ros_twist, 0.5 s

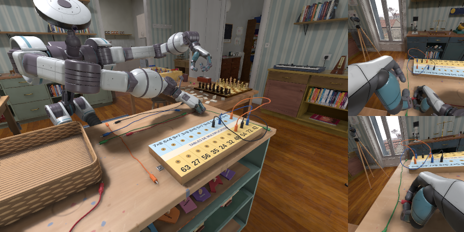R 805 350 0, 23 60 -77, 93 -37 -1, 0, tips 25 42 133, 27 72 135, 8 54 93. L 762 402 224, 4 -47 -88, -99 -10 1, 11, tips 24 -36 133, 26 -81 135, 8 -55 93. Camera 1193 -467 372, -53 74 -41, 82 58 -2

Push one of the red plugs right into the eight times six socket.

right_twist: {linear: {x: 0.000, y: 0.000, z: 0.000}, angular: {x: 0.00, y: 0.00, z: 0.00}}
right_gripper: {position: 0.000}
right_thumb: {thumb_x: 0.002, thumb_y: 0.014, thumb_z: -0.008}
right_index: {index_x: 0.004, index_y: -0.015, index_z: -0.007}
right_middle: {middle_x: 0.000, middle_y: 0.000, middle_z: -0.008}
left_twist: {linear: {x: 0.000, y: 0.000, z: 0.000}, angular: {x: 0.00, y: 0.00, z: 0.00}}
left_gripper: {position: 0.011}
left_thumb: {thumb_x: 0.000, thumb_y: 0.000, thumb_z: 0.000}
left_index: {index_x: 0.000, index_y: 0.000, index_z: 0.000}
left_middle: {middle_x: 0.000, middle_y: 0.000, middle_z: 0.000}
